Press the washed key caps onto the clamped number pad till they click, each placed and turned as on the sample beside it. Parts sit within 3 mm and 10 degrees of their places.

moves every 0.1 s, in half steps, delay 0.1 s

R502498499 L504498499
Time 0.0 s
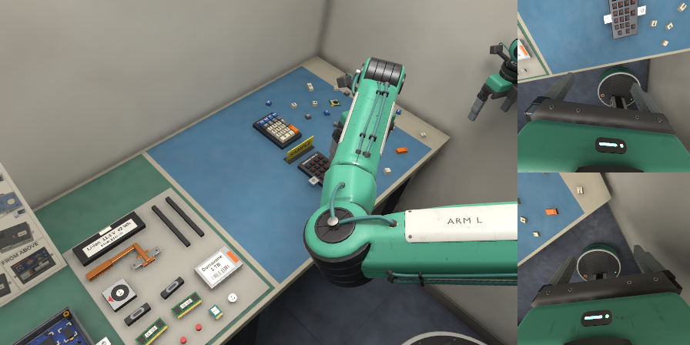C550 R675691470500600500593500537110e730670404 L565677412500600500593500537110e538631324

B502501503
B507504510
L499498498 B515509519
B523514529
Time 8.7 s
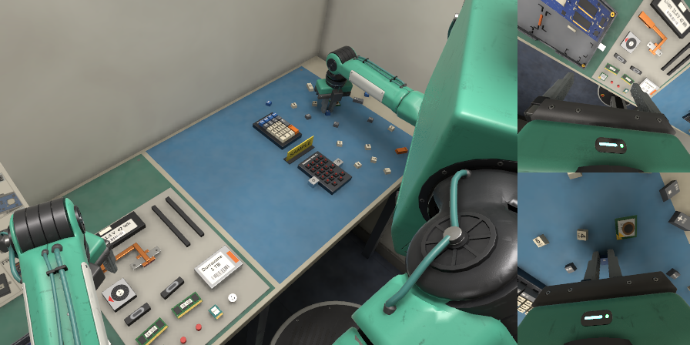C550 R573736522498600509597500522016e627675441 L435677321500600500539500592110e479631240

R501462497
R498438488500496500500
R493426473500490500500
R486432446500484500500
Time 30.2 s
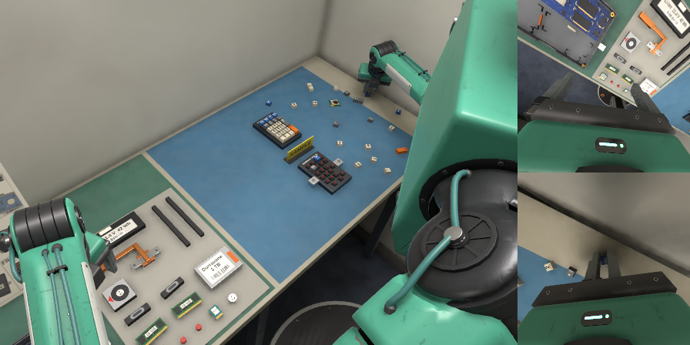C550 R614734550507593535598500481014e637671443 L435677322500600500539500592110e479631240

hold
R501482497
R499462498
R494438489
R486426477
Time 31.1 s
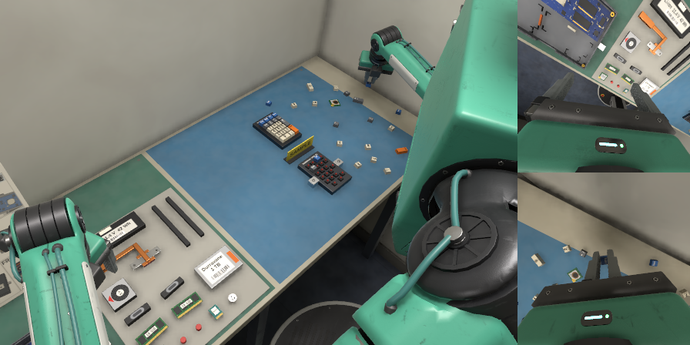C550 R608717541507593535598500481014e642672437 L435677322500600500539500592110e479631240

R428500391501456502500e531504435
R429500389499430503500e558486445
R431500388498412501500e574470463
R429502387498402501500e577458485
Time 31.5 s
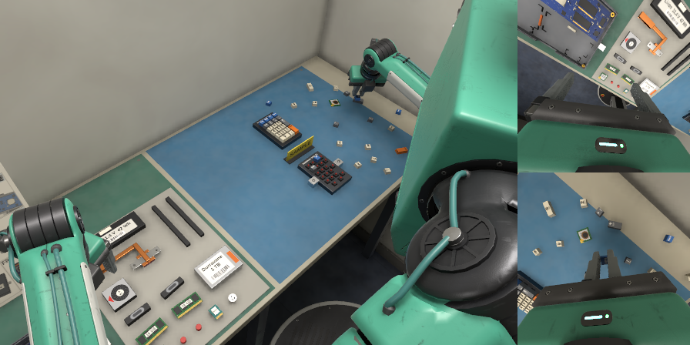C550 R593716519496593536599500511014e649673423 L435677321500600500539500592110e479631240

R428502389499398503500
R428500389499398503500
R428500389498398501500
R428500389498398501500
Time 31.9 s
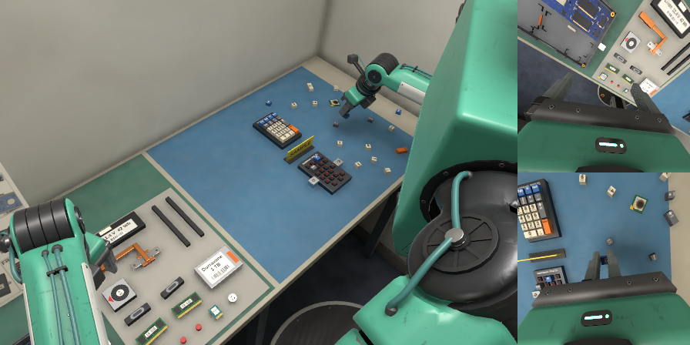C550 R578716496474593525567499575014e664663423 L435677321500600500539500592110e479631240

R428500389499398503500
R429500389499398503500
R433506394500398500500e471472598
R439512404500400500500e450484599
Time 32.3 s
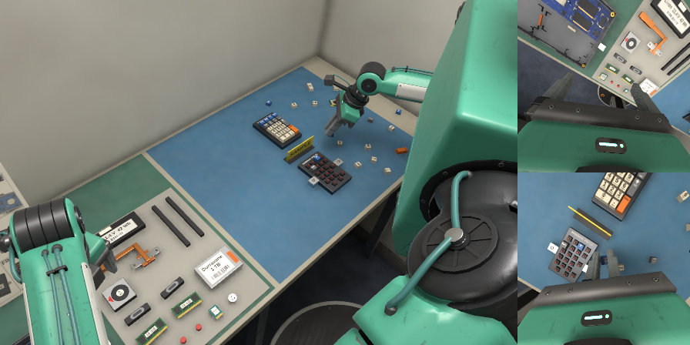C550 R562717472464593500499499600014e668653439 L435677321500600500539500592110e479631240

R450528424498410501500e439496583
R465540444498428501500
R481538468500454500500
R494526487500478500500
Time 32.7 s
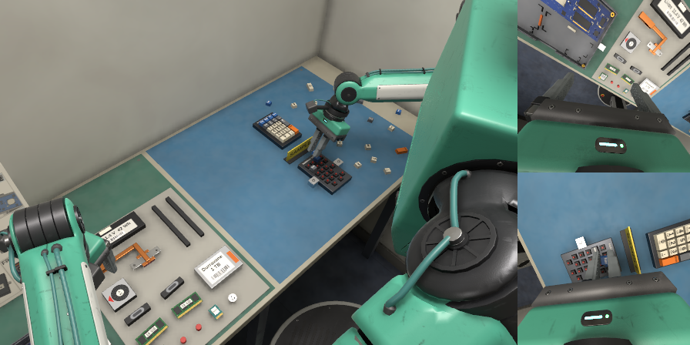C550 R551722455472593478439500579014e657652456 L435677322500600500539500592110e479631240

R499512496
hold
hold
hold
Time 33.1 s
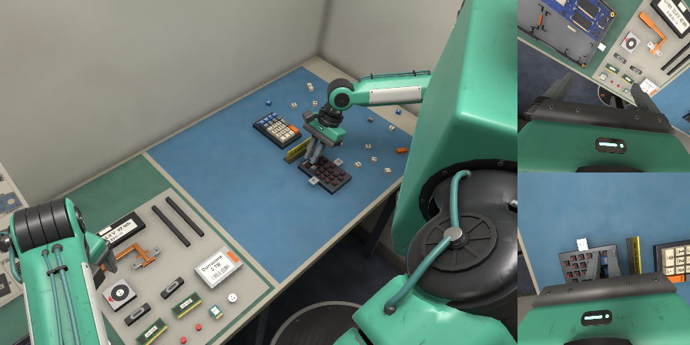C550 R550726453474593475431500573014e654653457 L435677321500600500539500592110e479631240

hold
hold
R498500494
R493500492
R491502492
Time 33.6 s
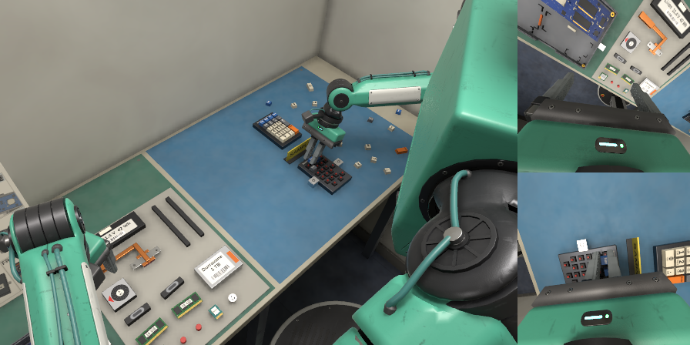C550 R549726453474593475432500573014e654653457 L435677321500600500539500592110e479631240

R494504496
R499506498
R502508499
R502508499
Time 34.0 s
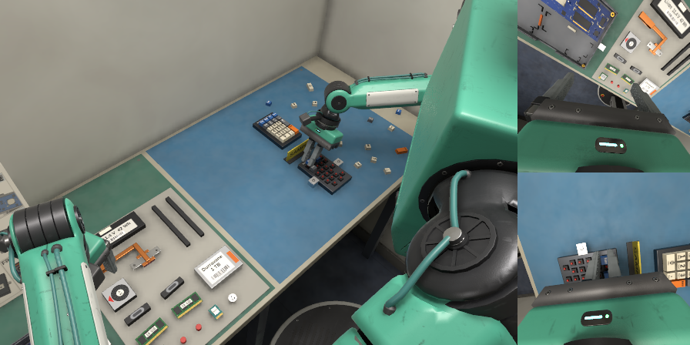C550 R548727452474593475432500573014e652655457 L435677321500600500539500592110e479631240

R502506499501500502510
R502504499501500502508
hold
hold
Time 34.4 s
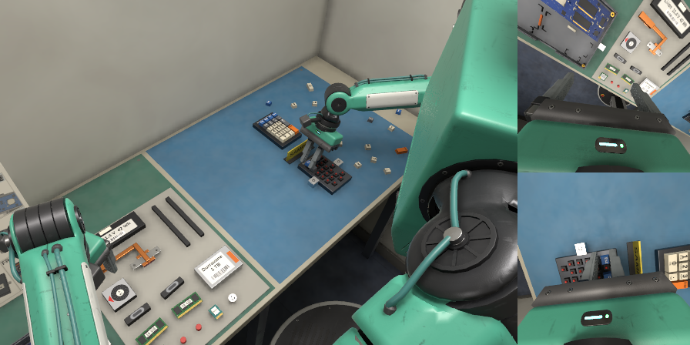C550 R548729452473593476432500573022e652655456 L435677321500600500539500592110e479631240

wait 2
R501492497
R501486497501500497500
R502490499511500488500
R502498499518500479500
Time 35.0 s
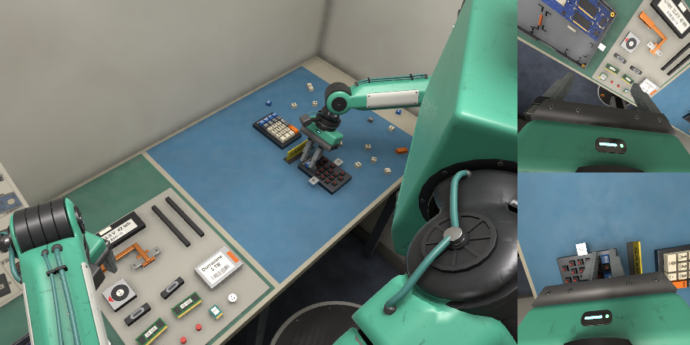C550 R548728452474594476432500573022e652655456 L435677321500600500539500592110e479631240

R499500498514500485500
R499498498506500494500
hold
R504498499500500500478
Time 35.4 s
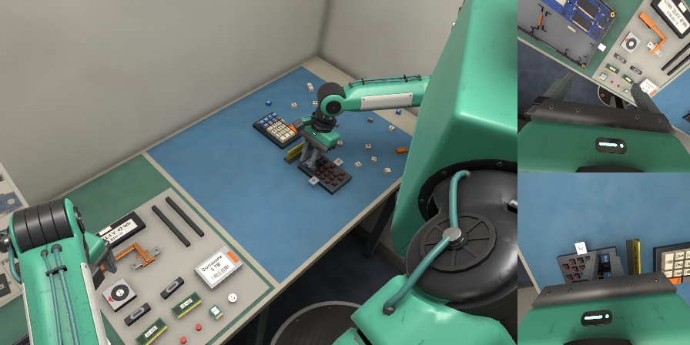C550 R548728452484598485432500573022e648657458 L435677321500600500539500592110e479631240

hold
hold
R500500500
hold
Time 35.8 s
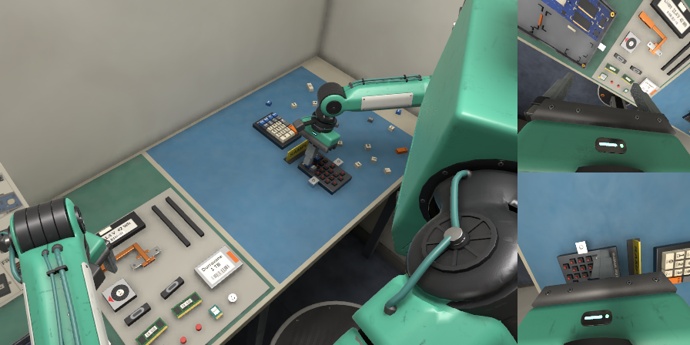C550 R548727452484598485432500573000e648657458 L435677321500600500539500592110e479631240

R502504499
R502510499
R502516499
R502518499
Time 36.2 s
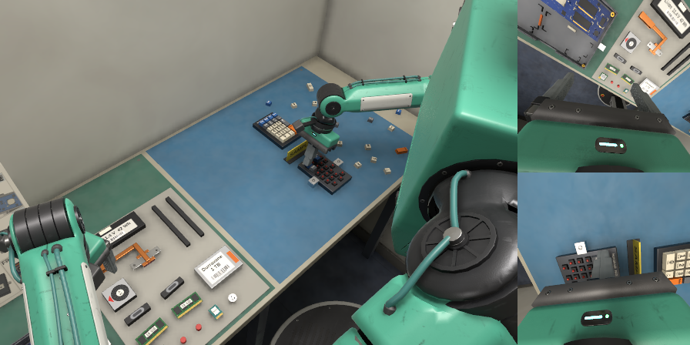C550 R548729452484598485432500573000e648657457 L435677321500600500539500592110e479631240

R502522499
R502528499
R502530499
hold
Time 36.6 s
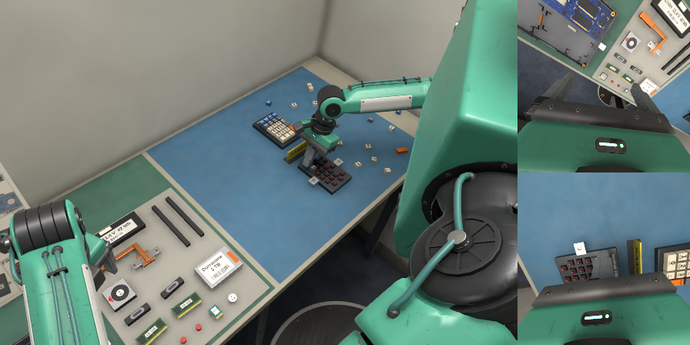C550 R548729452483598485432499573000e648657457 L436677321500600500539500592110e479631240

hold
hold
R502510499
R502492499
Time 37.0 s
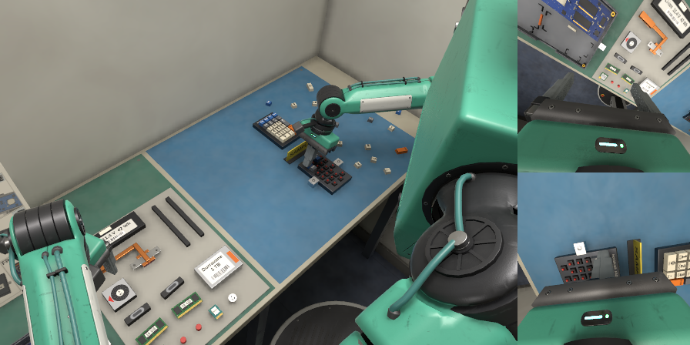C550 R548729452484598485432500573000e647657457 L435677321500600500539500592110e479631241

R502482499e506496500
R502472499e506494500
R500462506501508502500
R495456523502518499530
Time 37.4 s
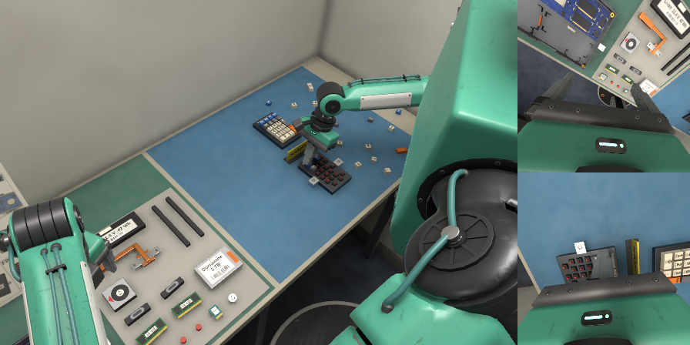C550 R548727452484598485432500573000e648657458 L435677322500600500539500592110e479631240

R484462547503534497500
R475472571503550495500
R468486593503558495500
R462494609502560493500
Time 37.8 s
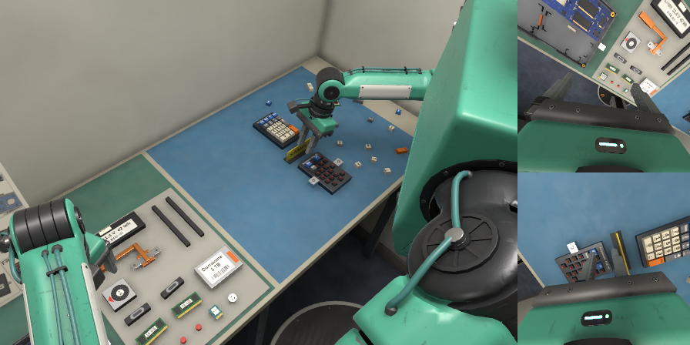C550 R545719461483598491451500587030e646657458 L435677321500600500539500592110e479631240

R461498616502560493500e432532504
R461498616502562493500
R460498614502562493500
R459498617502560493500
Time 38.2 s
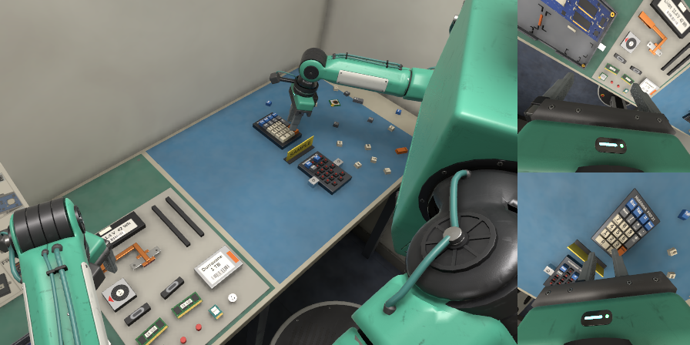C550 R536718486485599499494501600030e633663459 L435677322500600500539500592110e479631240

R459498617500558494500
R461498616500552494500
R463504611501538496500
R466512602501522497500
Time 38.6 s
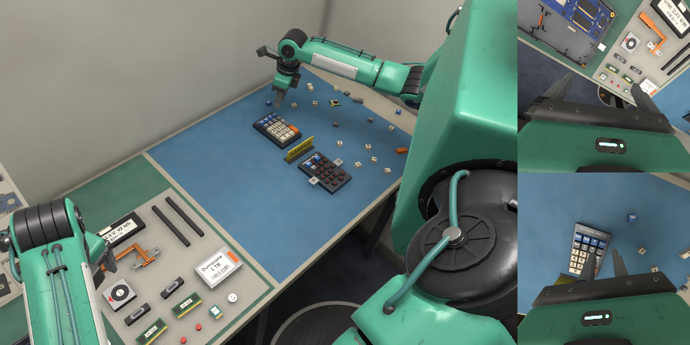C550 R527718511491600503536501593030e614665464 L435677322500600500539500592110e479631240

R475530582502510499500
R482546559
R492544532
R498532513
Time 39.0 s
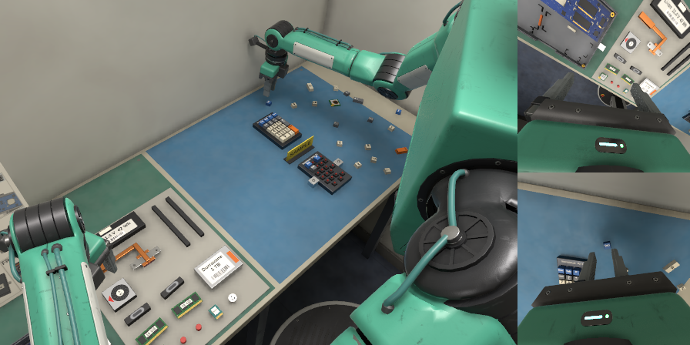C550 R521725529492600503547501588030e598661469 L435677322500600500539500592110e479631240

R501516502
hold
hold
hold
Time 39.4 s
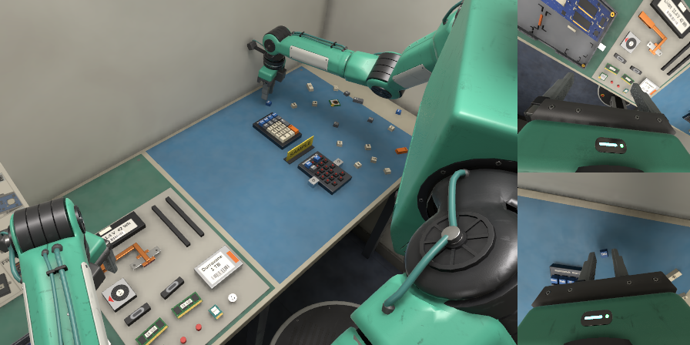C550 R520729531492600504546500589030e595661469 L435677321500600500539500592110e479631240

R502508499
R502520499500498500500
R502526499500496500500
R502522499
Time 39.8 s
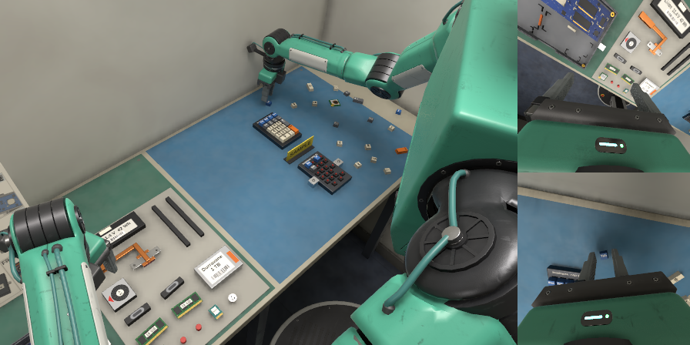C550 R520732531492600504545500589030e594661469 L435677321500600500539500592110e479631240

R501516497
R501510497
hold
hold
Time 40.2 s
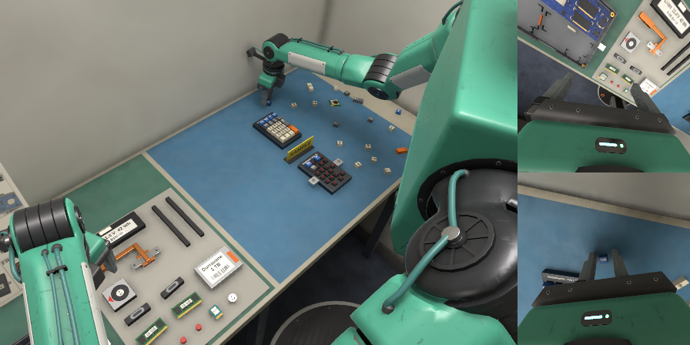C550 R520736531492600504545500589030e593661468 L435677322500600500539500592110e479631240

R501498497500500500470
hold
R502498499
hold
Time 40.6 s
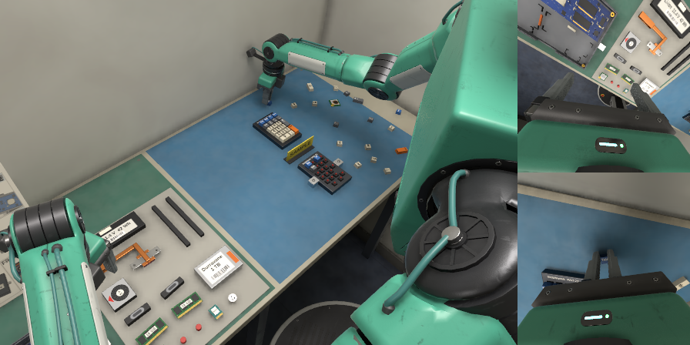C550 R520736531492600504545500590015e593661468 L435677322500600500539500592110e479631240

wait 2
R501482497
R503462497
R507440489
R511426477
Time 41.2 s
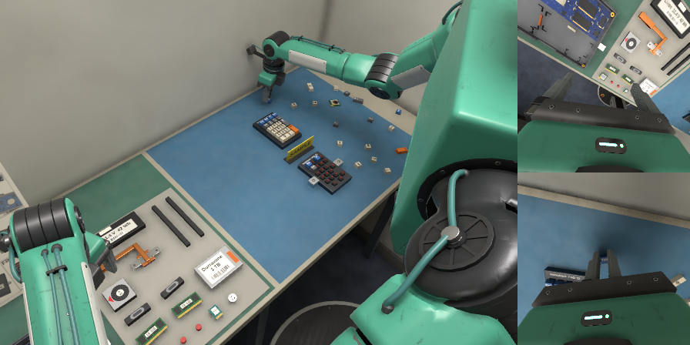C550 R520732531492600504545500589015e594661468 L435677322500600500539500592110e479631240

R521432455
R529452434500502500500
R539476413500506500500
R546492398498508501500
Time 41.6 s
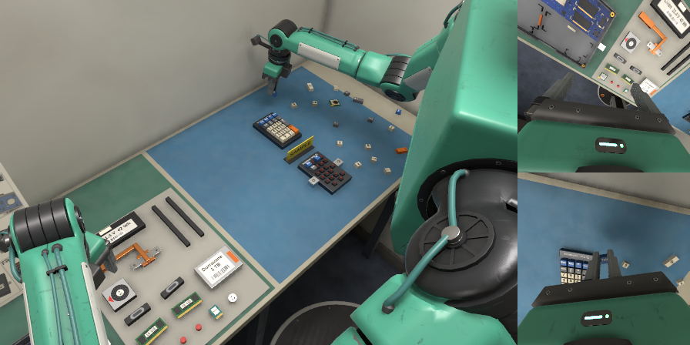C550 R524719522492600505545499589015e606662467 L435677322500600500539500592110e479631240

R548500391498512501500
R550500391498516501500
R548502391498518501500e558530434
R550502389497518499500
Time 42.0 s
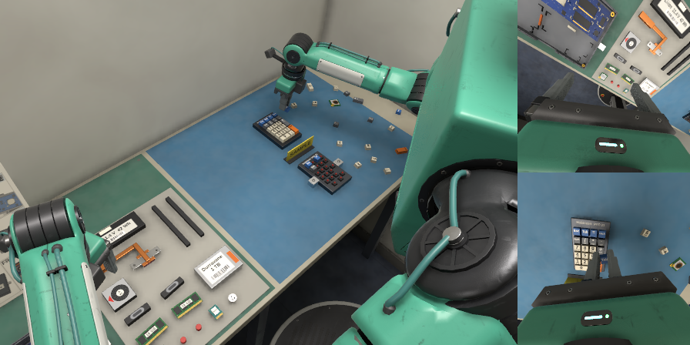C550 R534718500492600505552499585015e622668457 L435677321500600500539500592110e479631240

R548500389499518498500
R548500391500518500500
R546504398500518500500
R543512406498518501500
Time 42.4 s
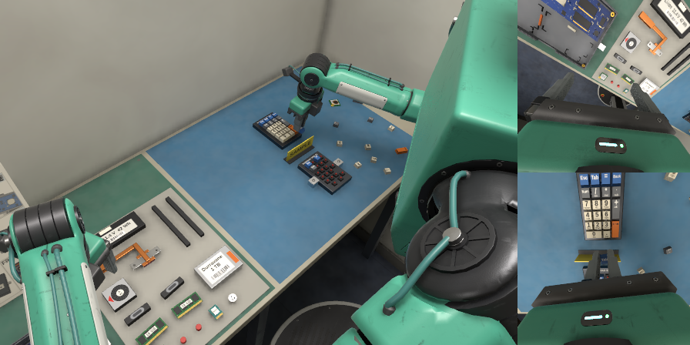C550 R544718477493600506563499577015e635673442 L435677321500600500539500592110e479631240

R534526424498516501500
R526536445500512500500
R515534470
R508526487500504500500
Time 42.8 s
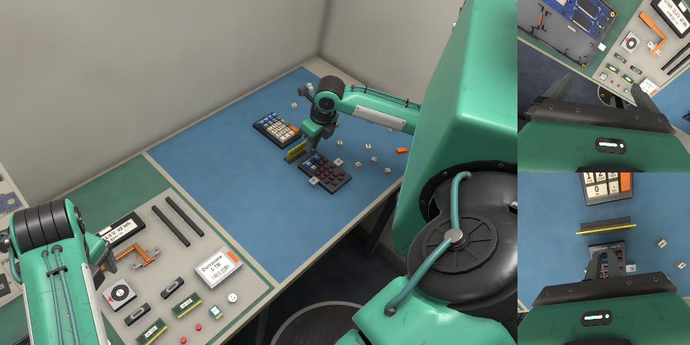C550 R552723461494600507572500569015e643674429 L435677321500600500539500592110e479631240

hold
R502502499500500500500
hold
hold
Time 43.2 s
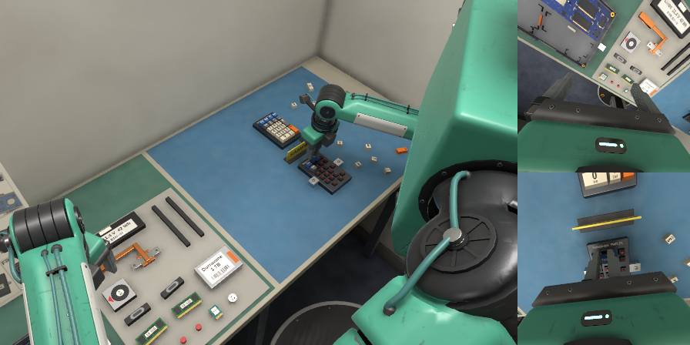C550 R552727459494600507573500568015e644674427 L435677321500600500539500592110e479631240

hold
hold
R503500501
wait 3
R500500500
R500504500
R502508499
R502512499
